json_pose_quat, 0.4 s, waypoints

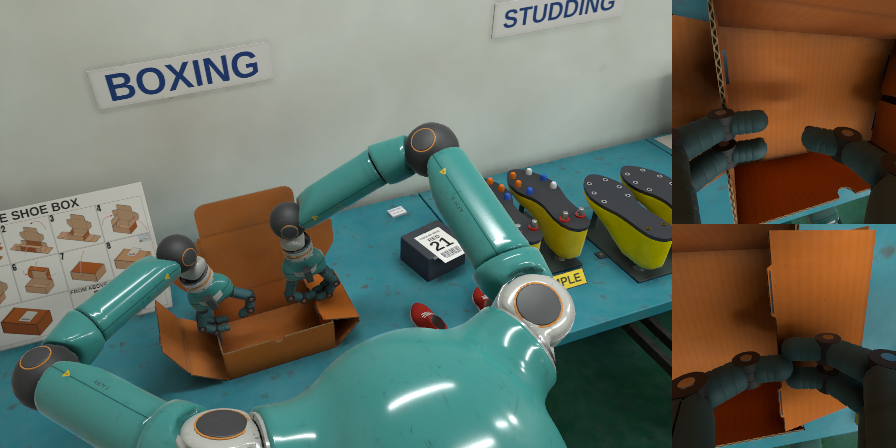R 504 -65 80, 4 -17 -98, -13 -98 16, 0, tips 0 -3 123, 12 7 126, -12 8 126. L 530 107 77, 4 -33 -94, -14 -93 32, 24, tips 0 21 129, 12 -19 131, -12 -20 130. Base. Camera -354 250 949, 74 -32 -59, -44 -90 -6
{"right": {"position": [0.504, -0.065, 0.080], "rotation": [0.083, 0.994, -0.062, 0.024], "gripper": 0.000, "thumb": [0.000, -0.003, 0.123], "index": [0.012, 0.007, 0.126], "middle": [-0.012, 0.008, 0.126]}, "left": {"position": [0.530, 0.107, 0.077], "rotation": [0.167, 0.983, -0.068, 0.030], "gripper": 0.024, "thumb": [0.000, 0.021, 0.129], "index": [0.012, -0.019, 0.131], "middle": [-0.012, -0.020, 0.130]}, "base": [0.000, 0.000, 0.000]}

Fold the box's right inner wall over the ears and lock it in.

{"right": {"position": [0.504, -0.067, 0.089], "rotation": [0.085, 0.994, -0.063, 0.022], "thumb": [0.000, -0.011, 0.127], "index": [0.012, 0.012, 0.128], "middle": [-0.012, 0.012, 0.128]}, "left": {"position": [0.530, 0.108, 0.071], "rotation": [0.175, 0.982, -0.065, 0.029], "gripper": 0.025, "index": [0.012, -0.023, 0.132], "middle": [-0.012, -0.021, 0.131]}, "base": [0.000, 0.000, 0.001]}
